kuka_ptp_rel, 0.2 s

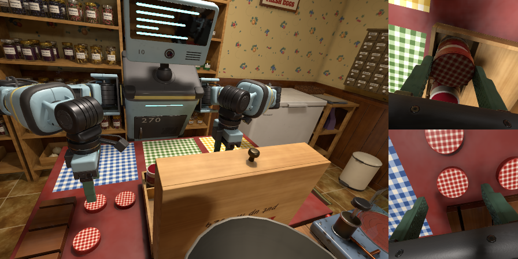R joints 140 47 -96 96 -78 95 -41, 542 -262 77, 0 0 -100, 100 1 0, 76. L joints 140 31 -90 96 -75 96 -24, 520 131 104, 0 -2 -100, 100 0 0, 56. Torso joints 310. Base. Camera 978 -167 468, -83 34 -45, 32 94 11

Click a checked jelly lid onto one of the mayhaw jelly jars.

L: PTP_REL {A1 -0.42, A2 0.04, A3 -0.18, A4 0.34, A5 -0.39, A6 -0.41, A7 0.19}
L: GRIP(46.4)
